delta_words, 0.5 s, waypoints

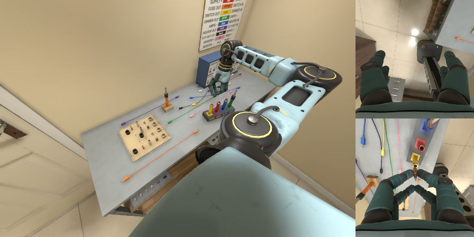R 212 414 541, -8 99 -7, 68 0 -73, 3, tips 18 -9 130, 19 11 131, -19 6 129, -19 -6 129. L -433 291 -79, 0 100 0, 62 0 78, 112, tips 19 66 131, 19 -66 131, -19 -66 131, -19 66 131. Base. Head -52 50. Camera 619, 0 76 65, 100 0 0

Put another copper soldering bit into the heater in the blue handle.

R right 80 up 2 away 28 tipright 1 close 3t500507498i500488495m500492497r500508497 L left 1 B500500500 E501500
